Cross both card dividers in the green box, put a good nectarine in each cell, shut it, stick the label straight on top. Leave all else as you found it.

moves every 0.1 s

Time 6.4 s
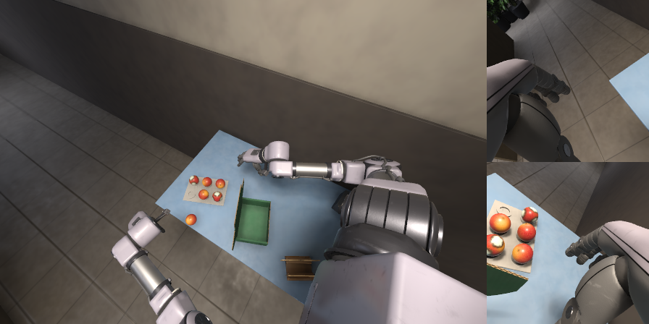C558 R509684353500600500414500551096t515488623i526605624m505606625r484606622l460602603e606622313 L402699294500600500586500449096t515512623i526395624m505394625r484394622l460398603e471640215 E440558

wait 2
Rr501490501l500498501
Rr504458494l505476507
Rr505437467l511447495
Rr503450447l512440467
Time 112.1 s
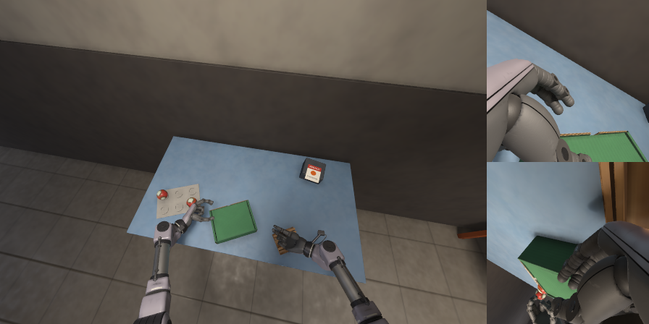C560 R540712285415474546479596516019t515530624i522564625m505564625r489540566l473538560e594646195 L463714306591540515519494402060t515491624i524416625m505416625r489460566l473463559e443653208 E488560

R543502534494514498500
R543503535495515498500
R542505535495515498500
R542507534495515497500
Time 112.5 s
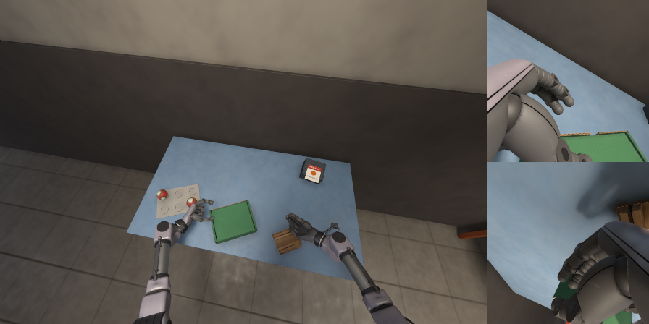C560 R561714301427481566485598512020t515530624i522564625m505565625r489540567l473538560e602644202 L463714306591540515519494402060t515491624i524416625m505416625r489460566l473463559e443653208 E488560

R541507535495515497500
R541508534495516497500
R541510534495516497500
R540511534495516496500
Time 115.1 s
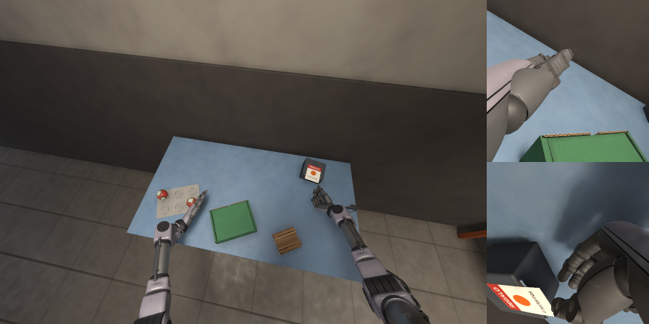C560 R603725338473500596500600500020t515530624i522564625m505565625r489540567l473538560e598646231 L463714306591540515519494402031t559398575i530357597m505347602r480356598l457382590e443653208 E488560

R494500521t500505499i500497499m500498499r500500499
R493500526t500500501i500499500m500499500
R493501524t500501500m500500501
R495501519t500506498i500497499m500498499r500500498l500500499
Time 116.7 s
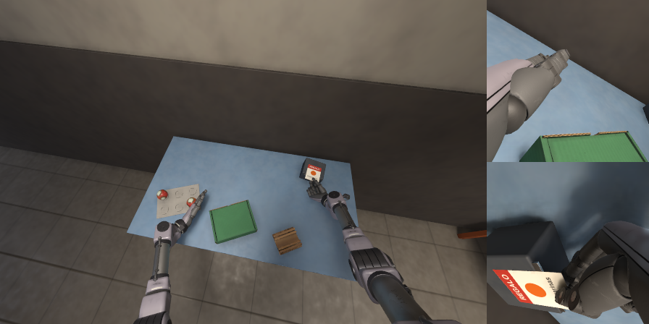C560 R599725351473500596500600500000t515541624i521552626m505552625r489540564l473538557e592644247 L463714306590540515519494402029t555396574i530357597m505347602r480355598l456378586e443653208 E488560

R500500499i499490496m500493497r500500497l500500498
R498496493r500500497l500500498
R495491487r500500497l500500498
R492483482
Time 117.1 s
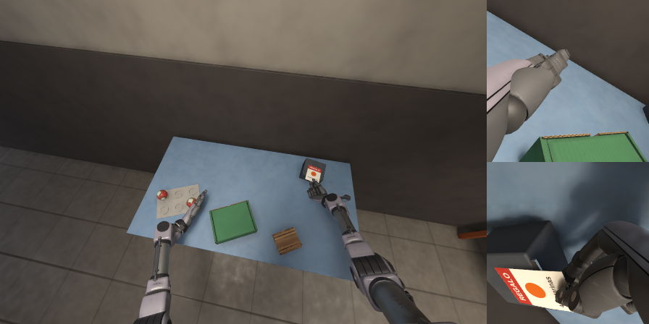C560 R599724348472500596500600500000t515541624i521552625m505552625r489540560l473538555e592646241 L463714306591540515519494402029t555396574i530357597m505347602r480355598l456378586e443653208 E488560

R490475484500499500500r500501497l500501498 L500500499500501501500
R484474485500494499500 L499498500503504503500
R476478484499489499500 L498497500506507505500
R469484485498484499500r500501498l500501498 L496495500508510508500
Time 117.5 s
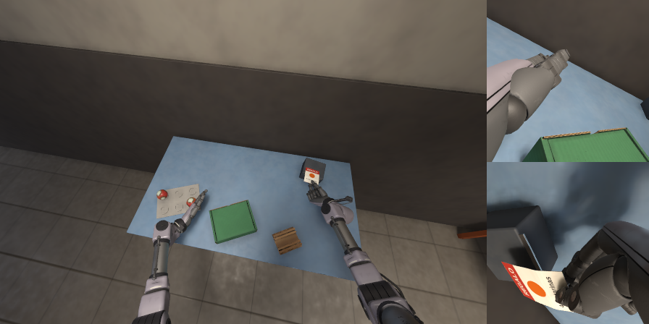C560 R592714341465502594501600498000t515541624i521552625m505552625r488541558l473538553e595648226 L462714305590543512514498401029t555396574i530357597m505347602r480355598l456378586e442652209 E488560

R466489487497481499500 L497494499509512510500
R465492489497480499500 L497494499510513510500
R464493489497480499500 L497494499510513510500
R463494489498479499500 L496494499510513510500
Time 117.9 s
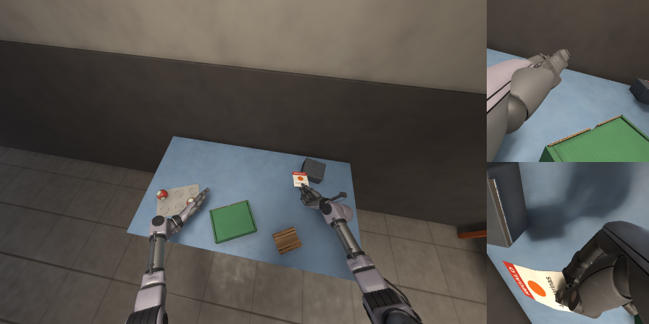C560 R577711336442507581504600494000t515541624i521552625m505552625r488542556l472539551e596648223 L461712304584554503495513401029t555396574i530357597m505347602r480355598l456378586e440651212 E488560

R465493489498479498500 L497494499510513510500
R465493489497480498500 L497494499510513510500
R464493489496480498500 L497494498510513510500
R463493489496479499500 L497494498510513511500
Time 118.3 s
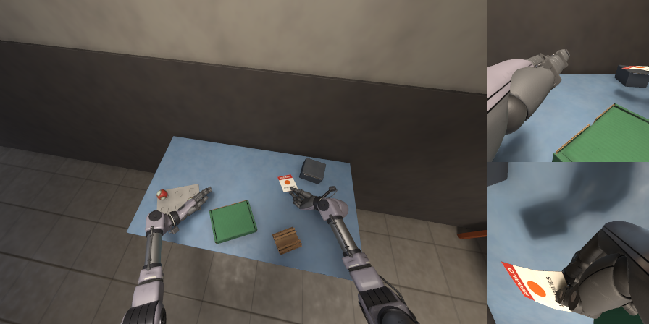C560 R563709331424511564508599492000t515541624i521552625m505552625r488542556l472539551e594649224 L459710304576565498477524405029t555396574i530357597m505347602r480355598l456378586e438650214 E488560

R463493490497479499500 L497493499510512510500
R464493490497480499500 L498493499509512510500
R464493489497480499500 L497494498509513510500
R463493489497480498500 L498494498510513510500
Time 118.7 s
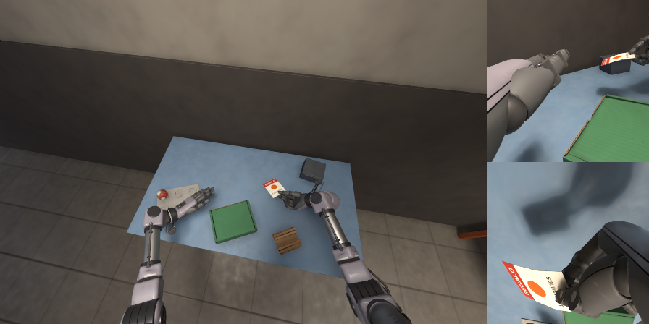C560 R546706324408516536513599490000t515541624i521552625m505552625r488542556l472539551e587651229 L457708303563577495454532417029t555396574i530357597m505347602r480355598l456378586e438650216 E488560

R463493490497480498500 L498495498510513510500
R462493490496480498500 L498495497510513510500
R463494490496480499500 L497494498510513510500
R463494490497480499500 L497494498510513510500
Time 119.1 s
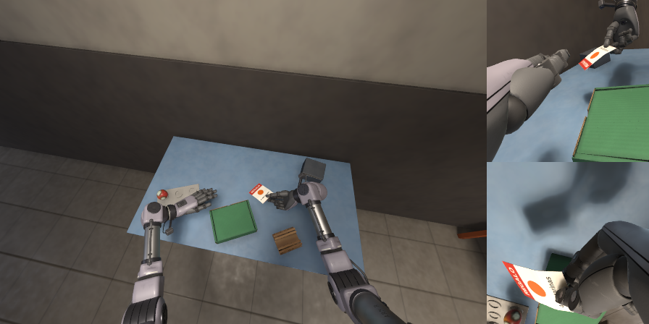C560 R530703319402519508519598490000t515541624i521552625m505552625r488542556l472539551e575652235 L456706302551586496435535432029t555396574i530357597m505347602r480355598l456378586e439650217 E488560

R462494489497480499500 L497495497510513511500
R462493490497481498500 L498495497509512510500
R462493490497480498500 L498495497509513510500
R461493490496480498500 L498494497510513510500
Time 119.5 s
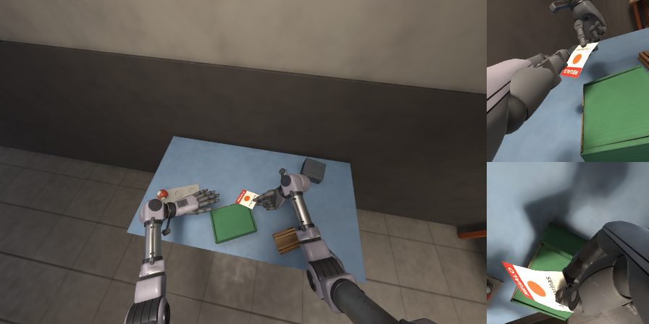C560 R515700313404521480523597492000t515541624i521552625m505552625r488542556l472539551e560651243 L454704301537593501419532450029t555396574i530357597m505347602r480355598l456378586e441650217 E488560

R462494490496481498500 L498494498510513510500
R467495491497484498500 L498496497508510508500
R474496493498487499500 L498497498506508507500
R485497496499492500500 L499499499503505504500
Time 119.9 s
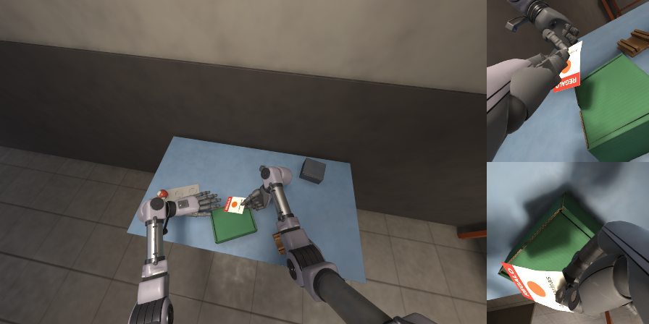C560 R501698309413522457527596494000t515541624i521552625m505552625r488542556l472539551e546646250 L453702300525596508409526467029t555396574i530357597m505347602r480355598l456378586e443651217 E488560

hold
hold
hold
hold
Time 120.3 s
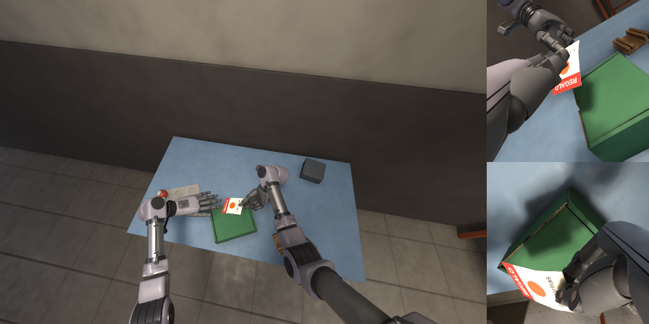C560 R500698308414522454527596494000t515541624i521552625m505552625r488542556l472539551e545645251 L453702300524597508408526469029t555396574i530357597m505347602r480355598l456378586e443651217 E488560

hold
hold
R501501501
hold
hold
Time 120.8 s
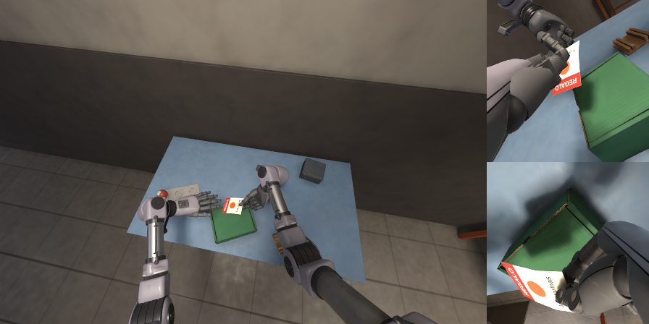C560 R500698308414522454527596494000t515541624i521552625m505552625r488542556l472539551e545645251 L453702300524597508408526469029t555396574i530357597m505347602r480355598l456378586e443651217 E488560

hold
B500499501
B499495508
B497486521
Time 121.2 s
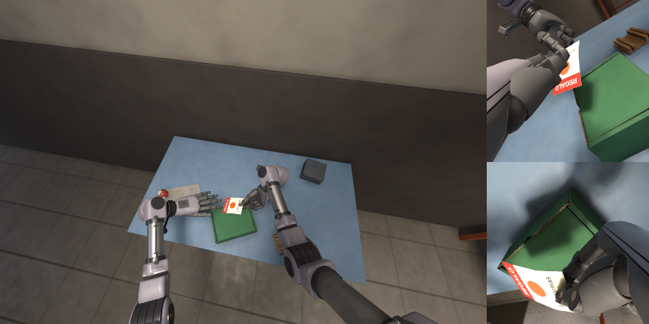C560 R500698308414522454527596495000t515541624i521552625m505552625r488542556l472539551e546645251 L453702300524597508409526468029t555396574i530357597m505347602r480355598l456378586e443651217 E488560

L501500499 B495474538
B493464552
B493457562
B492452570
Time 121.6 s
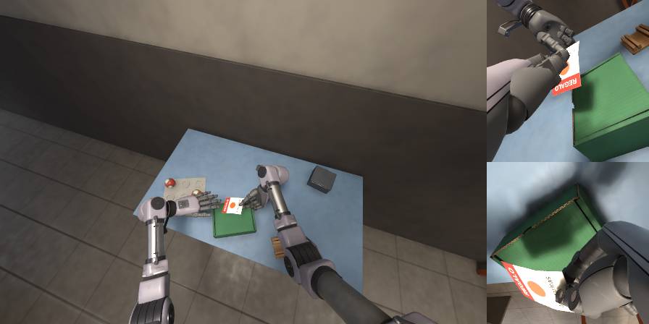C559 R498696311415521452527596495000t515541624i521552625m505552625r488542556l472539551e543643254 L451700301524597508409526467029t555396574i530357597m505347602r480355598l456378586e441649220 E488560

B492450574
B492449575
B493451572
B493457563
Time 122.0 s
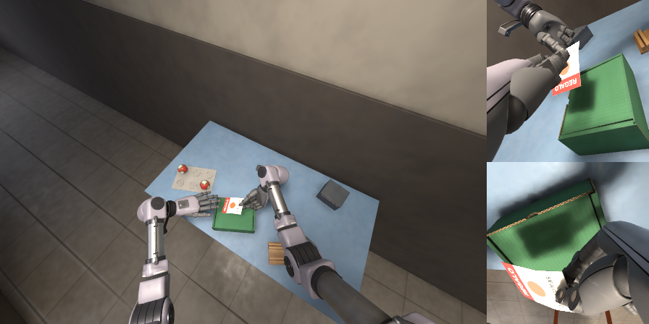C560 R500698307415522453527596495000t515541624i521552625m505552625r488542556l472539551e545645250 L453702298525597508409526468029t555396574i530357597m505347602r480355598l456378586e443651216 E488560

B494465552
B495474539
B497485523
hold
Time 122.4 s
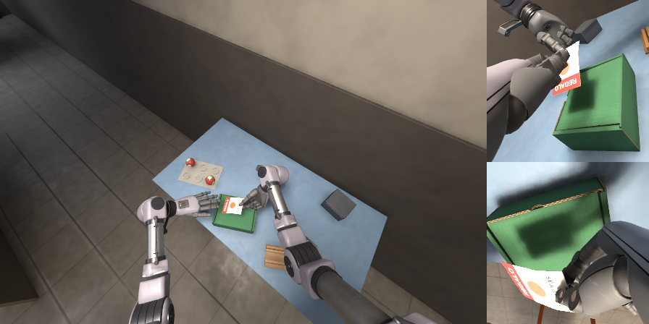C560 R497695311414522454527596495000t515541624i521552625m505552625r488542556l472539551e542642254 L450699303524597508409526469029t555396574i530357597m505347602r480355598l456378586e440647220 E488560

hold
hold
hold
hold
hold
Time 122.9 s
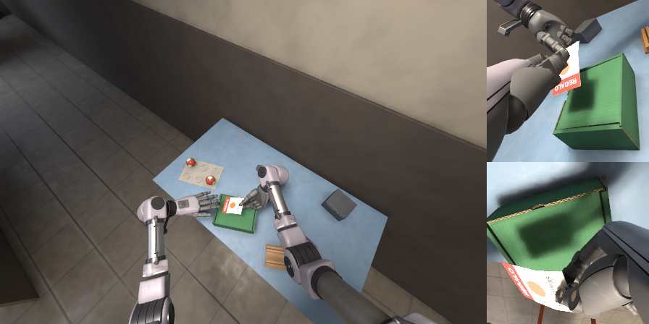C560 R497695311414522454527596494000t515541624i521552625m505552625r488542556l472539551e542642254 L450699303524597508408526469029t555396574i530357597m505347602r480355598l456378586e440647220 E488560

R500513500502499501500 L504510499
R500527499504499503500 L508519498
R501535498505498503500 L510525497
R501533498505498503500 L510524498
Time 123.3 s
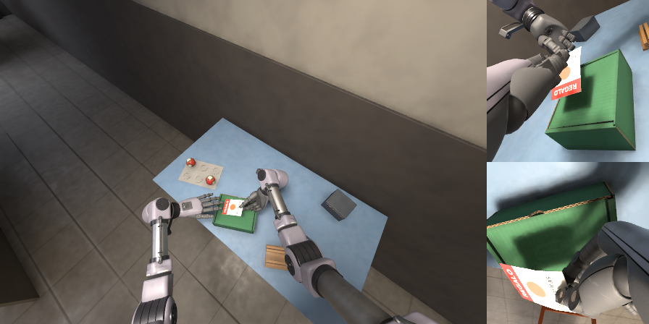C560 R497702311414521454524597498000t515541624i521552625m505552625r488542556l472539551e543642256 L452704303524597508408526469029t555396574i530357597m505347602r480355598l456378586e442648221 E488560

R500528500t503516494i499490496m500494497r500501500l500501500 L510525499
R501521500502500501500 L510525498
R500511500 L509524498501499500500
L509524498
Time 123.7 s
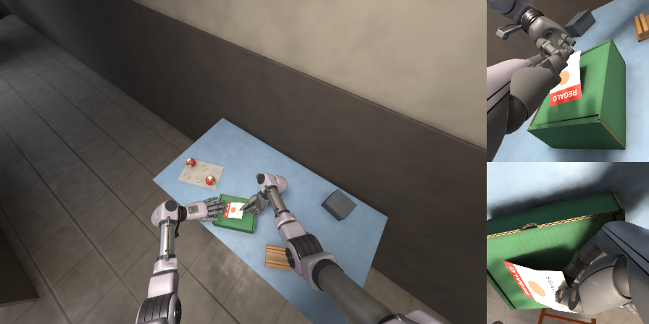C560 R497713311414520453521598502000t515541624i521552626m505551625r488543556l472540551e543640259 L456716302525597508409526469029t555396574i530357597m505347602r480355598l456378586e445647222 E488560

L510524498
L508523499
L506521498
L503518499
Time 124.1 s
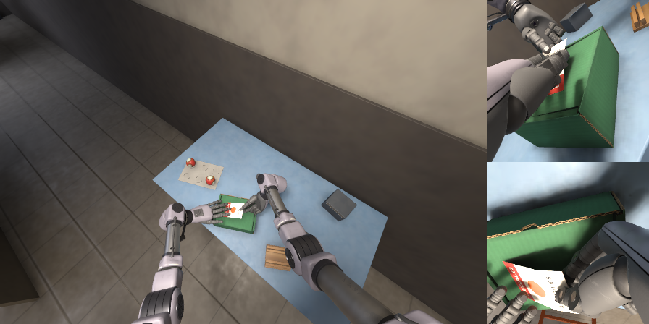C560 R497713311414521453522597503000t515541624i521552626m505551625r488543556l472540551e543640259 L460726301525597508409526468029t555396574i530357597m505347602r480355598l456378586e446646226 E488560

L501515500
L500515500
L500515500
L500515500
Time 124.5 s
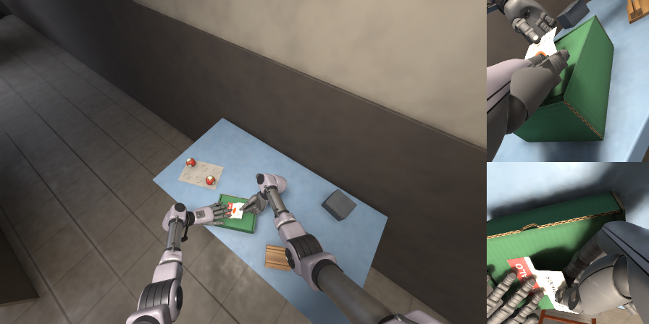C560 R497713311414521453522597503000t515541624i521552626m505551625r488543556l472540551e543640259 L460732301525596509409526469030t555396574i530356596m505345600r480355597l456378586e444644231 E488560

L500510499i500501501
Rt502512495i499492497m500496498 Li500501502
R500498500t501504499i500497499m500499499 Li500501502m500504505
R498496500t500499500i500501500m500501500 Li500502503m500505506
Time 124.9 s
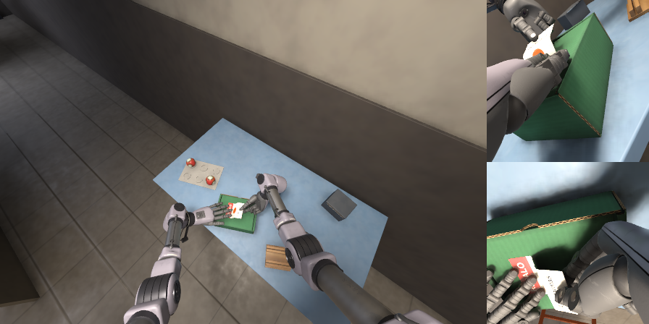C560 R497713311414521453522598503000t516541624i521552626m505551625r488543556l472540551e543640259 L460733301527596510409529469033t555396574i531354593m505343597r480353595l456378586e443642234 E488560

Li499504505r500503503
Rt500499500i500501500m500501500 Li499505506m500506507
Rt500499500i500501500m500501500 Li499505507m500506507r500504504
Rt500497500i500503500m500503500 Li499506507m500506508
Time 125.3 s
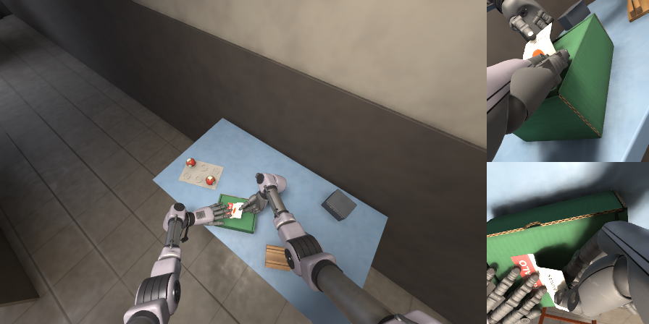C560 R496712311414520453522598503000t516539624i521554626m505553625r488543556l472540551e543640259 L461733301527596510409529469032t555396574i531354594m505344598r480354596l456378586e443642234 E488560

Rt500494500i501509499m500507500r500499503l500499502 Li499505506m500507508
Rt500491500i501512499m500509500r500499505l501498505 Lm500507508r500503504
Rt500494500i501512499m500508500r500499505l501498506 Li499505506m500506507r500504504
Ri501507500m500508501r500499505 Lm500508508r500504504
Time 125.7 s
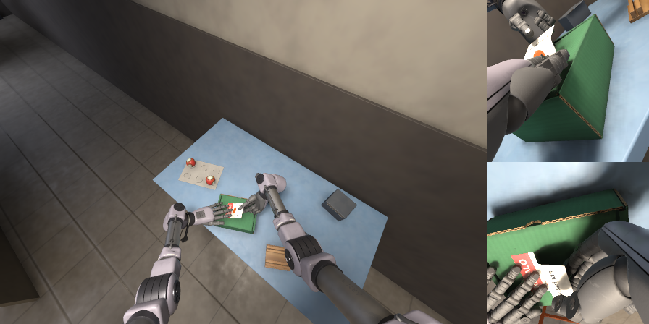C560 R496712311414520453522598502013t516532624i522563625m505557624r488542560l473538555e543640259 L461733301528596510410529469031t555396574i531355595m505345600r480355597l456378586e443642234 E488560

Ri500499501m500509502r500499505l500500503 Lm500508509
R503502500m500510502r500499504l500500502 Lm500508509r501504505
R508501499i500496500m500511502 Lm500509509
R514501498m500511502
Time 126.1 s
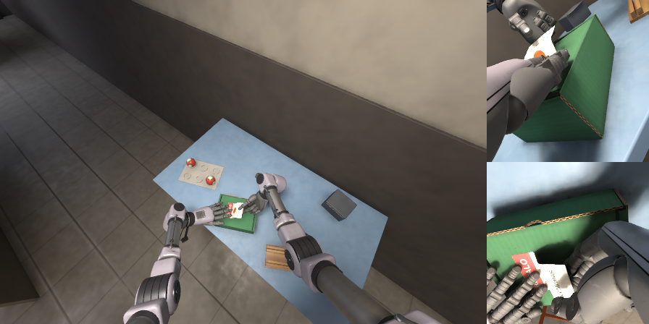C560 R497711311414521453522598502017t515531624i522564625m505560625r489540565l473538559e543641258 L461733302528596510410530469030t555396574i530356596m505345600r480356598l456378586e443642234 E488560

R520500496i500499500m500510501 Li499505505m500509509r500503504
R523499495m500510501
R529495493 Li499506506m500509510
R533490492m500506501 Li499507507r500502502
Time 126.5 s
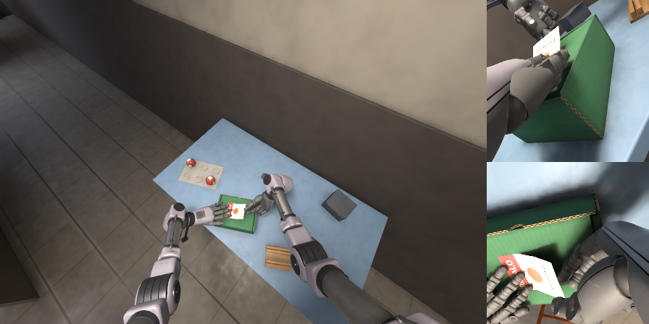C560 R503710310414521453522598503019t515531624i522564625m505566625r489540566l473538559e548643254 L461733302528595511410530470030t555396574i530356596m505346601r480356598l456378586e443642234 E488560

R535489492
R526488494m500496500 Lm500510510
R514493497m500493499
Li499507507
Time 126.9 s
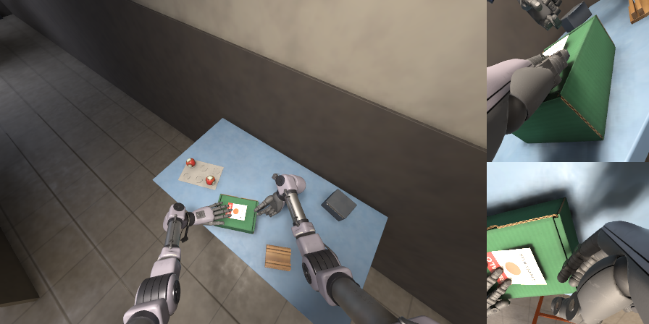C560 R515705307414521454522597503020t515531624i522563625m505567626r489540566l473538559e556646249 L461733302528595511410530469029t555396574i530357597m505346602r480356598l456378586e443642234 E488560

R500500499
hold
R501499499t500498500i500502500m500501500 L498506497i499507507
R505495499t500494500i501506500m500505500 L498500497r500501501
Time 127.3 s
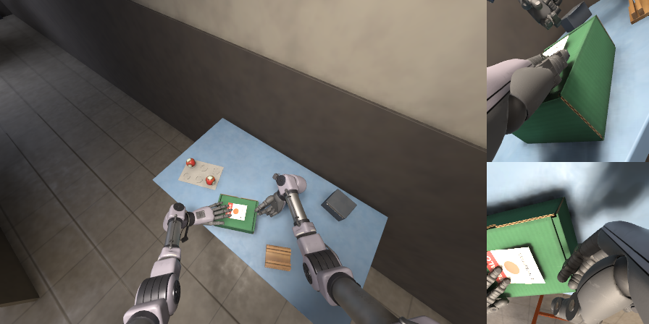C560 R516705307414520453522598503020t515530624i522564625m505565625r489540566l473538559e556646249 L461732302528595510410530469029t555396574i530358597m505347602r480356599l456378586e443642234 E488560

R509491499t500491500i501509500m500508500 L499494497
R511489498t500489500i501510500m500510500 L503490497i499506507r500500499
R512488497t500489500i501511500m500511500 L508490496r500499498
R512488497t500489500i501511500m500511500 L515494496i500499499r500498498
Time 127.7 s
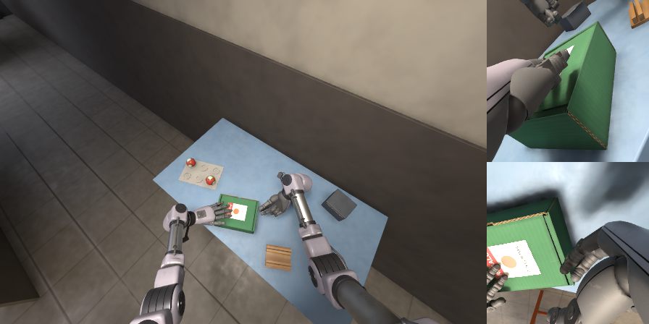C560 R521700306414521453522598503046t515517624i523577626m505577625r489540566l473538559e560647247 L463728300525596509409527468021t555396574i529364605m505355610r480356598l456378586e446645227 E488560

R512488497t500489500i501511500m500511500 L520499496i501495494m500502502
R512488498t500488500i501511500m500511500 L515507497i501494493m500498498
R511490498t500488500i501510500m500511500 L508514498i501495495m500496497
R507494499t500488500i501510500m500511500 L502516499m500496497
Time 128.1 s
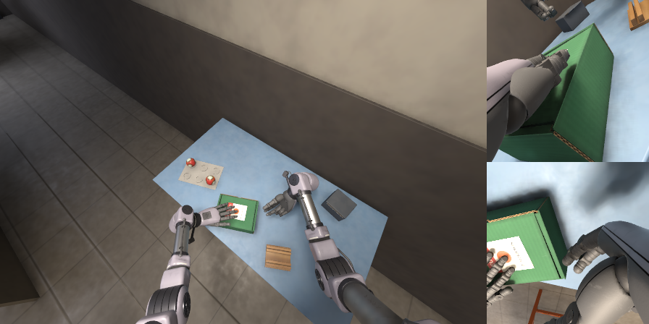C560 R525696306414521453522597503074t515502625i525591626m505591625r489540566l473538559e565648245 L468731300525596509409527469029t555396574i530357597m505347603r480355597l456378586e450646227 E488560

Rt500489500i501510500m500511500 L501514500m500497496
Rt500490499i501509500m500511500 L500510499
Rt500491498i501506499m500510500 Lm500502502
Ri501505499 Lm500502502
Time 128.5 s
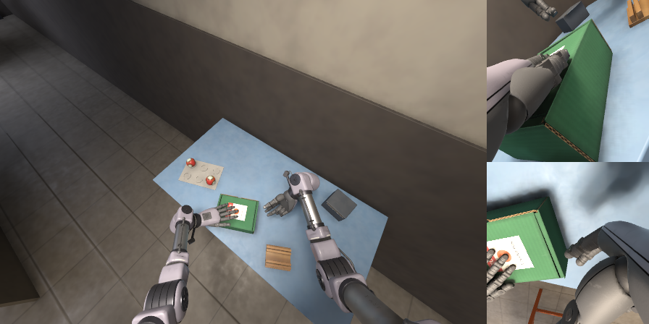C560 R525695306414520453522598503096t515490623i526602626m505605625r489540566l473538559e566648245 L468733300527596510409529469032t555396574i531354593m505343597r480353595l456378586e448644230 E488560

L501503498r500503503
Rt500499500 L501497498i499504505m500504506
L502491498m500505506r500504504
L505487498i499504505m500504505
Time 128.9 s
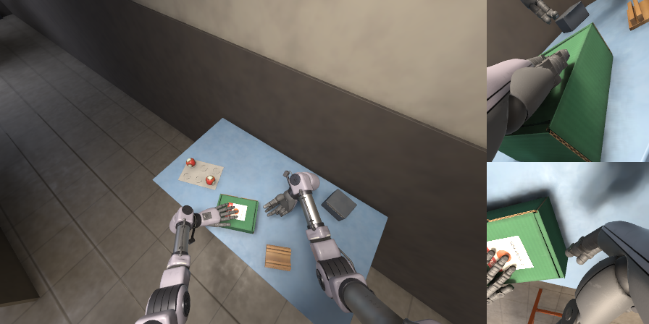C560 R525695306414520453522598502096t515487623i526605625m505606625r489540566l473538559e566647245 L469731299525596509409527469029t555396574i530357598m505347602r480357598l456378586e450646227 E488560

L510487498i500502502m500503503r500500501
L516492497i500500499m500499499r500499499
L520500496i500498498r500499499
L516508497
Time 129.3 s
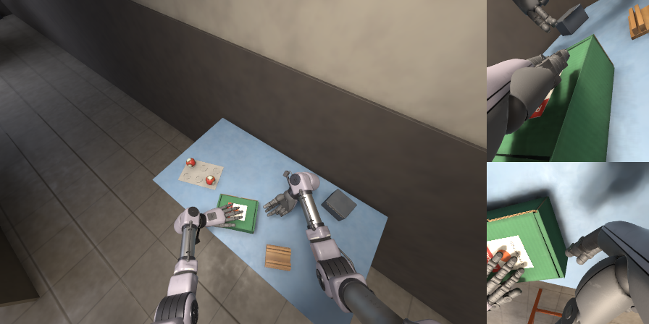C560 R525695306414520453522598503096t515488623i526605625m505606625r489540566l473538559e566647245 L475729298525597509409526468029t555396574i530357597m505347602r480356598l456378586e456647223 E488560

L508514499
L502514500
L500512500
L500509499i500500499
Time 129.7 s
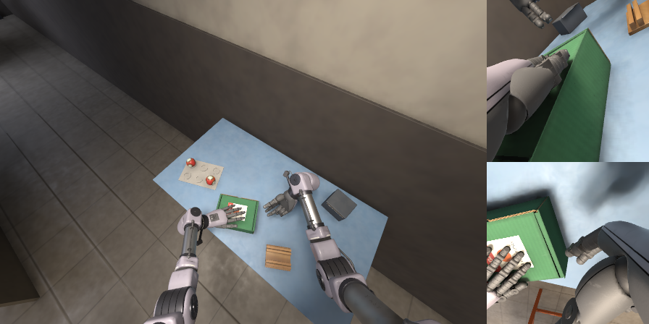C560 R525695306414520453522598503096t515488623i526605625m505606625r489540566l473538559e566647245 L476733298526596509409527469032t555396574i531354594m505344598r480354596l456378586e455646226 E488560

L500507499m500504504
Li500502502
L500502499i500503504r500503504
L500493499m500503505
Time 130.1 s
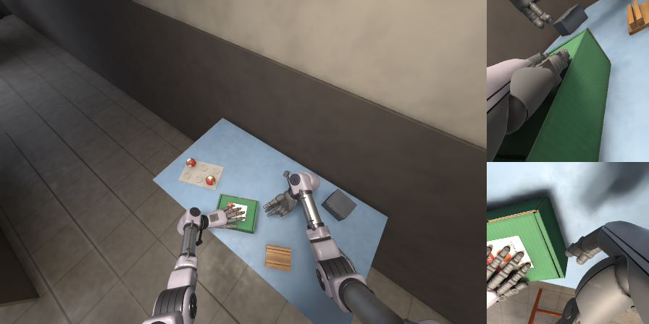C560 R525695306414520453522598503096t515488623i526605625m505606625r489540566l473538559e566647245 L477733298527596510409528469032t555396574i531354594m505344598r480354596l456378586e454646226 E488560

L499483499i499504505m500504505r500504504
L491476501i500504504m500505507r500502502
L480474504i500501501m500502502r500499499
L465476507i500499499m500499499
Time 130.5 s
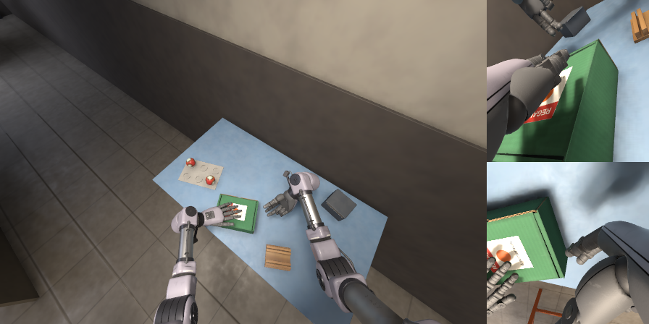C560 R525695306414520453522598503096t515488623i526605625m505606625r489540566l473538559e566647245 L471723299525597509409526469027t555396574i530358598m505349605r480356598l456378586e455648221 E488560

L455479509m500500499
L450480510m500501500
L451481510
L458484508m500496495
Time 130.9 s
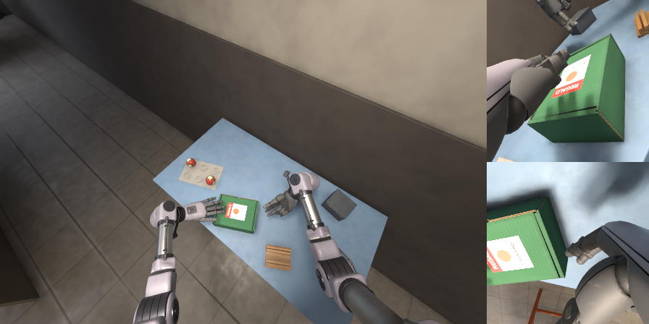C560 R525695306414520453522598503096t515488623i526605625m505606625r489540566l473538559e566647245 L454716302524597509409526468026t555396574i530357597m505353609r480355598l456378586e443647223 E488560

L467487507m500494493
L483493504
L494498501
hold
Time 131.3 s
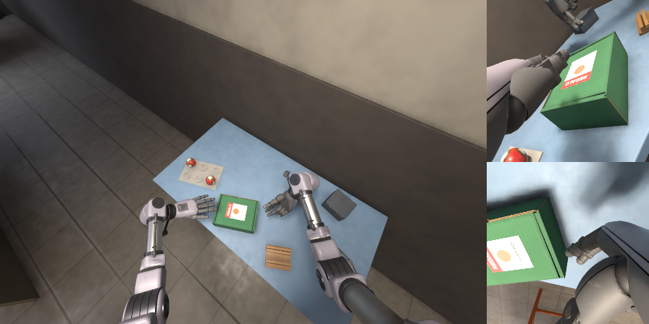C560 R525695306414520453522598503096t515488623i526605625m505606625r489540566l473538559e566647245 L445713304525597509409526468028t555396574i530357597m505350606r480355598l456378586e436645225 E488560

hold
Lm500501500
Lm500497496
hold
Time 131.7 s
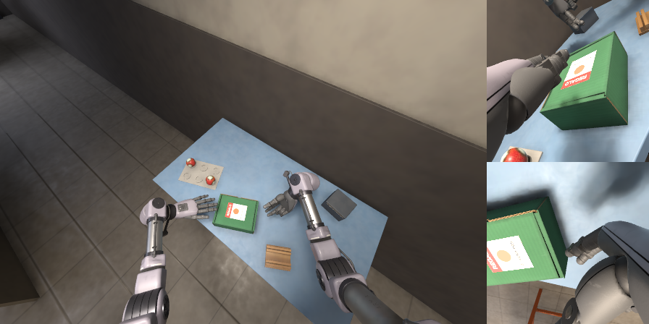C560 R525695306414520453522598503096t515488623i526605625m505606625r489540566l473538559e566647245 L445713304525597509409526468027t555396574i530357597m505351608r480355598l456378586e436645225 E488560

hold
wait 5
Lm500501500
Lm500497496
Lm500496495
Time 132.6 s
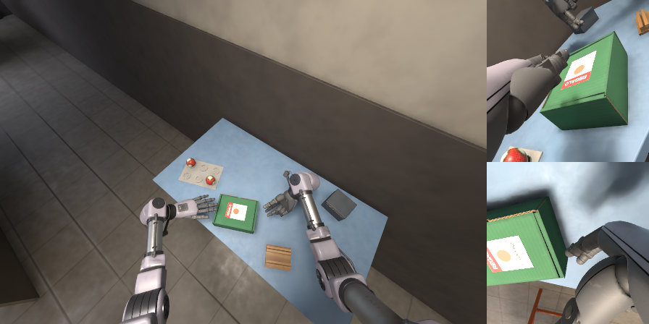C560 R525695306414520453522598503096t515488623i526605625m505606625r489540566l473538559e566647245 L445713304525597509409526468026t555396574i530357597m505352608r480355598l456378586e436645225 E488560

hold
hold
hold
hold
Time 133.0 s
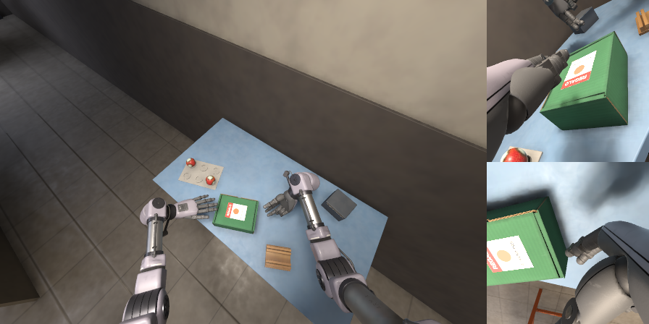C560 R525695306414520453522598503096t515488623i526605625m505606625r489540566l473538559e566647245 L445713304525597509409526468027t555396574i530357597m505351607r480355598l456378586e436645225 E488560

done
